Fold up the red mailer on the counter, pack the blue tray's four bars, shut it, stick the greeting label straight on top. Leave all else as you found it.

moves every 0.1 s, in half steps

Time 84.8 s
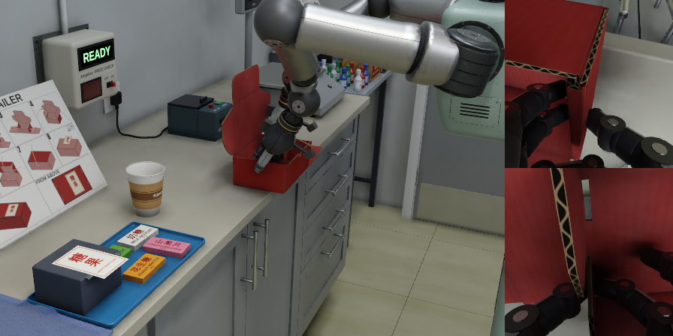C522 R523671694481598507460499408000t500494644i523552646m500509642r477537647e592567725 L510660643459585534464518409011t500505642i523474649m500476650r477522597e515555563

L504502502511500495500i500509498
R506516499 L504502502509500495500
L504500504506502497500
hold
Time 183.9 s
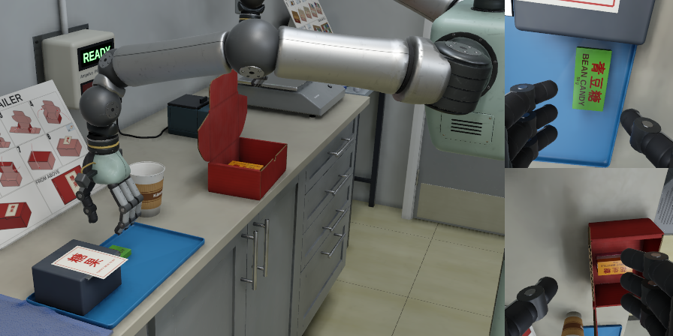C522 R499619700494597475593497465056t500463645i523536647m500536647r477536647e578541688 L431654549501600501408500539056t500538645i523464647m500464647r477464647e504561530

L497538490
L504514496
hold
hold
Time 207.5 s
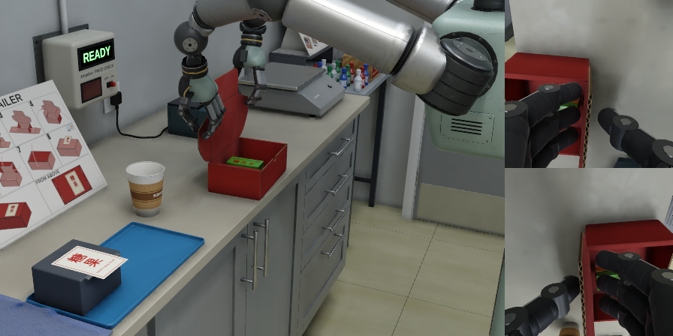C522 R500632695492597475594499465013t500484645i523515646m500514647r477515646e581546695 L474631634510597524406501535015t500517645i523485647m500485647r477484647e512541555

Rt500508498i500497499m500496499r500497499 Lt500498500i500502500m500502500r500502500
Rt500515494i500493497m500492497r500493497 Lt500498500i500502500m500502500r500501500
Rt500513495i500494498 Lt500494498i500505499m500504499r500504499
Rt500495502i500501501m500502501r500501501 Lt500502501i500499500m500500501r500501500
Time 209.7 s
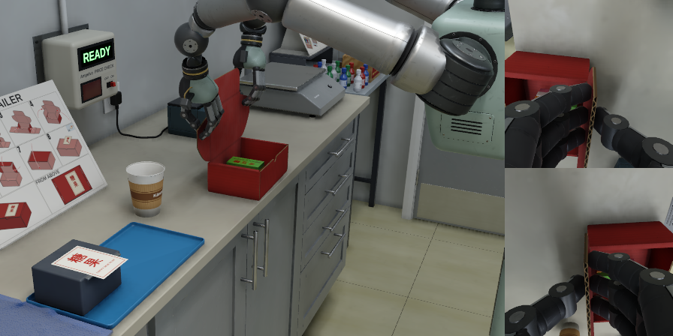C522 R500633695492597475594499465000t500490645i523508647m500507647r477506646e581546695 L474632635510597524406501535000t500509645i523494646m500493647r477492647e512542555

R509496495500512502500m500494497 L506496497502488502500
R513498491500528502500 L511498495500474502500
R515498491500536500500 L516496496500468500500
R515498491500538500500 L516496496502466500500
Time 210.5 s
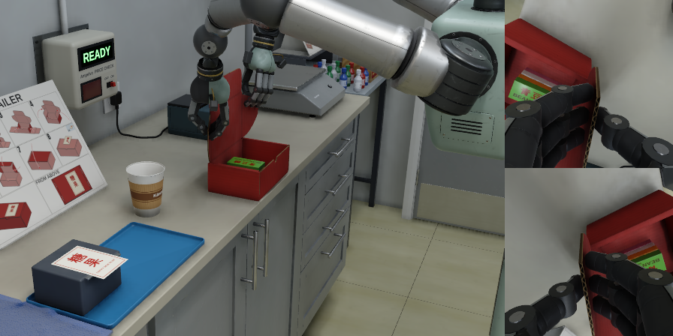C522 R504633692481597483566500425000t500490645i523505646m500507646r477508646e592549706 L479632634497596526401500489000t500510645i523495646m500494647r477491647e509543546

R509498487500538500500 L516498501500464502500e502498504
R509498485500538500500i500498499m500495498 L516498501500464500500
R509498485500538500500 L516496503500464500500
R507498485500536500500 L516498503502462500500
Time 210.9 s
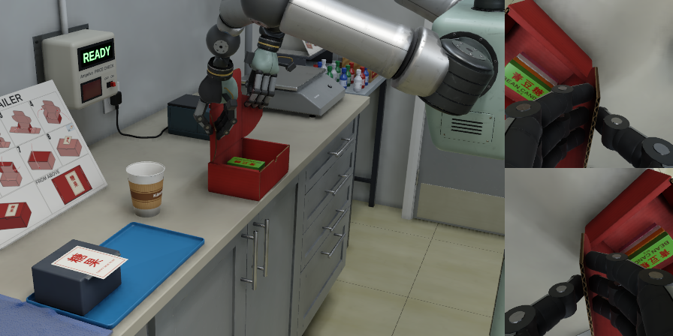C522 R506633690477597488545500411000t500490645i523506646m500507646r477508646e595550709 L481632634491596525406500466000t500510645i523495646m500494647r477492647e509543546

R508498483500536502500 L516498505502462500500
R508498483500536502500 L516498505500464502500
R506498482500536502500e494498495 L515498507500464502500
R506498482500536502500 L515498507502464502500
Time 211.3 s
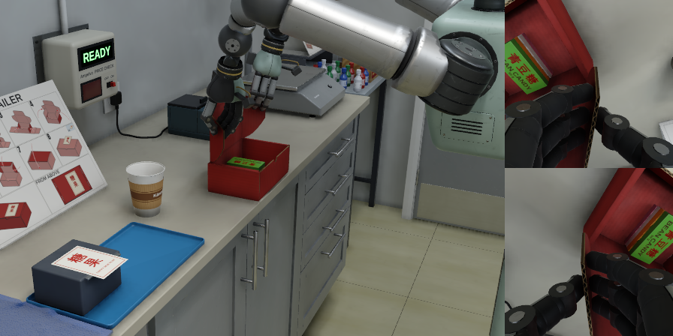C522 R507633687473596496515500401000t500490645i523506646m500507646r477507646e597551710 L484632636483596521422500438000t500510645i523495646m500494647r477492647e510543549

R504498482500538502500 L515498507502462502500i500502499
R504498482500538502500 L515498509502462502500
R504500480500536502500 L513498509502464502500
R504500480500536502500 L513498509502464502500
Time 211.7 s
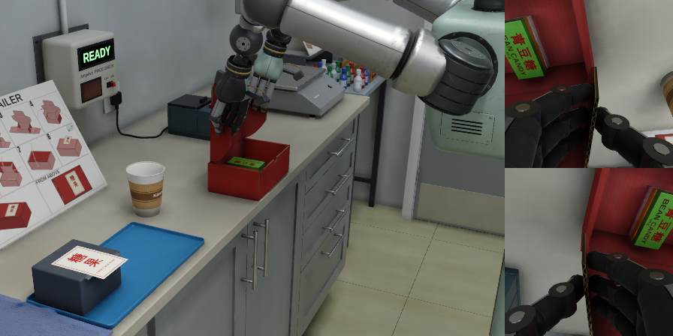C522 R507633684472596504486500401000t500490645i523507646m500507646r477507646e595551709 L486632638477596516442500418000t500510645i523495646m500494647r477492647e510544554

R502500482500536504500 L513498509504464504500e509500533
R502500482501534506500 L513500509505464507500e513490533
R508502481501532510500 L515502507507468509500e514486525
R514508479500526516500 L522504504511474513500e509490513
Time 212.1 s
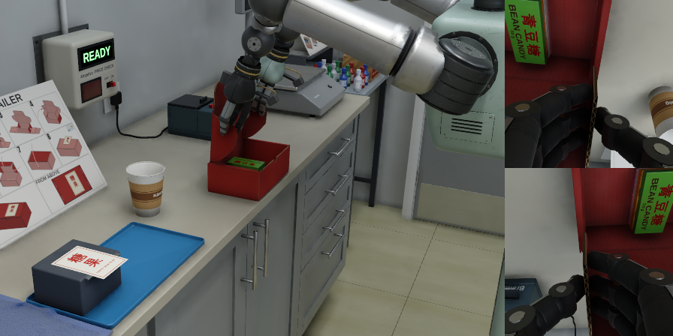C522 R508633681468594512462499408000t500490645i523507646m500507646r477506646e593552708 L489633639468594514465502406000t500510645i523494646m500494647r477493646e513542559

R518512482502518524500 L524510498516482522500
R522516484503512532500 L527514494520488526500
R526520484503506536500 L527518492521494528500
R525522486503500536500 L527522492521500530500
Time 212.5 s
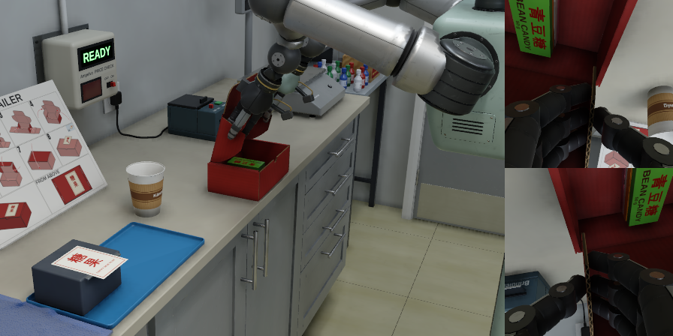C522 R512636678448583517456490411000t500491645i523507646m500507646r477506646e601556713 L494636639450583524472510405000t500510645i523494646m500494647r477494646e512543558

R523526490505496537500e553540533 L525526490521504530500
R523528490505492535500e557544531 L523528490521508530500i500505498r500504498
R521530490505490535500 L519528490519510530500
R519532490507492537500i500495498r500496498 L519528492519510532500e505530537
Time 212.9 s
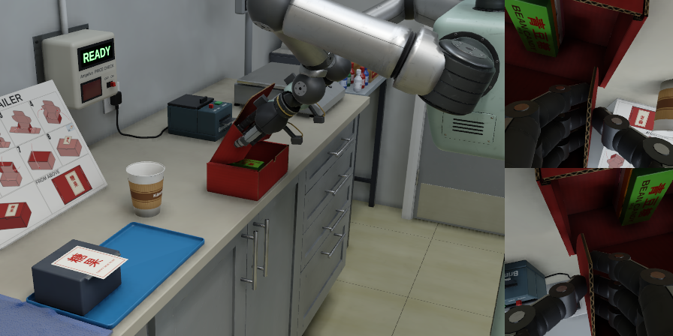C522 R516641676426566516464482408000t500491644i523508647m500507646r477506646e614566720 L498641637435565538464518408000t500510645i523494646m500494647r477494646e512547560

R519530494507492531500e578582523 L517526494515508530500e508532547
R514524495506494525500e571580515 L513522495512506523500e508534543
R512522497506494523500e558572505 L510518497512506521500
R510522497506494521500e540562500 L509518495510506519500
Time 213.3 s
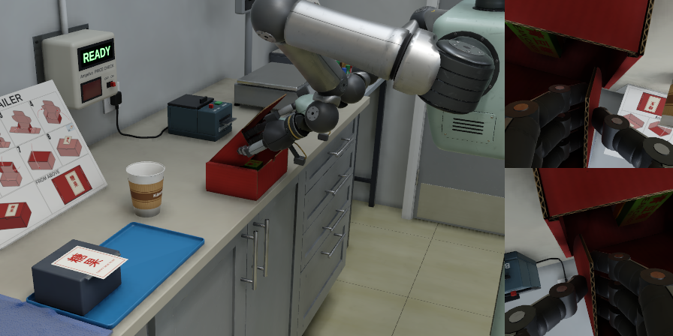C522 R519646675415550515471479407000t500491644i523508647m500507647r477507646e628582724 L501646636427549547457521412000t500510645i523493647m500494647r477495646e514554570

R508520497506494517500e524552496 L508514497508504517500
R506518497507494515500e513546493 L508514497507504515500i500507497r500502499e531518559
R506516497507496515500e507544493 L508514499505504514500e563488594
R506516499505496514500e505542490 L508512499505504514500e603476624
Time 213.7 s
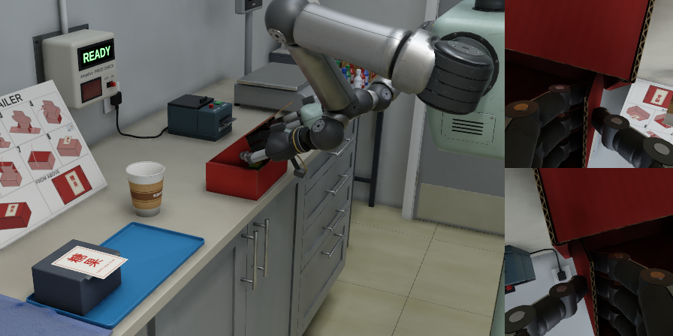C522 R520649675410540515475479405000t500491644i523508647m500507647r477507646e632592723 L502649635424539551453521414000t500510644i523493647m500494647r477494646e521557583

R506512499505496513500e503534492 L504504500505502513500e606482610
L500496500503500508500
hold
Le504496502
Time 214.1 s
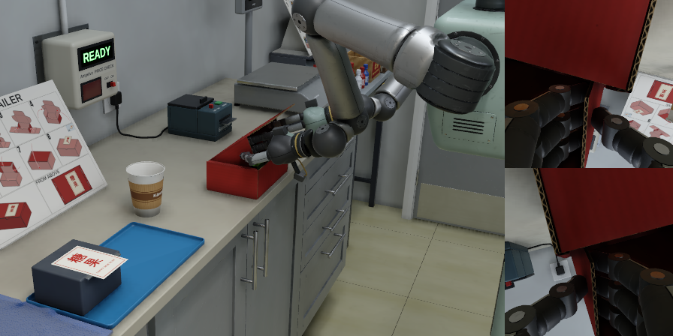C522 R521649676408536515477479405000t500491644i523508647m500507647r477507646e633596722 L502650636423535553452521415000t500510644i523493647m500494647r477494646e535555597

R499504492
hold
R502504496
R502498498500500500500 L500496500
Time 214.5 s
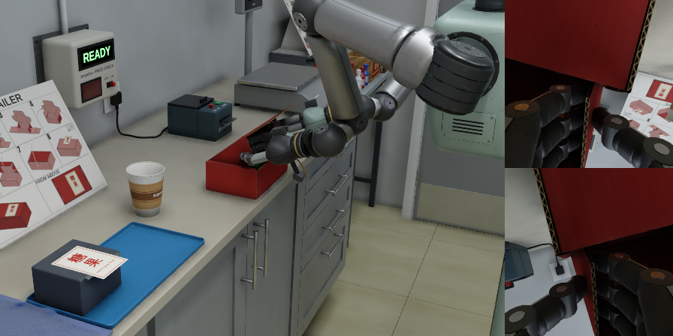C522 R520649675408536515477479405000t500491644i523508647m500507647r477507646e633596722 L502650635422535552452521415000t500510644i523494647m500494647r477494646e535555598

L500496498
hold
hold
R502498498500500500500
